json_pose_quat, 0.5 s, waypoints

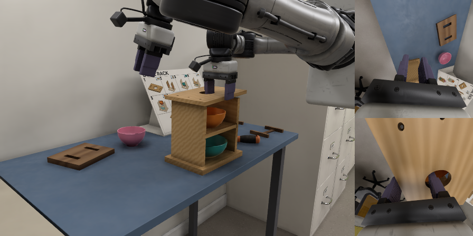R 344 122 230, 0 -5 -100, 99 -12 1, 63. L 402 401 319, 27 12 -96, 90 -39 20, 26. Base. Camera -71 915 368, 57 -79 -24, -81 -59 1
{"right": {"position": [0.344, 0.122, 0.230], "rotation": [0.019, 0.749, 0.662, -0.017], "gripper": 0.063}, "left": {"position": [0.402, 0.401, 0.319], "rotation": [0.024, 0.822, 0.550, 0.145], "gripper": 0.026}, "base": [0.000, 0.000, 0.000]}

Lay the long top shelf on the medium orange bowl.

{"right": {"position": [0.344, 0.121, 0.221], "rotation": [0.003, 0.749, 0.663, 0.005], "gripper": 0.053}}
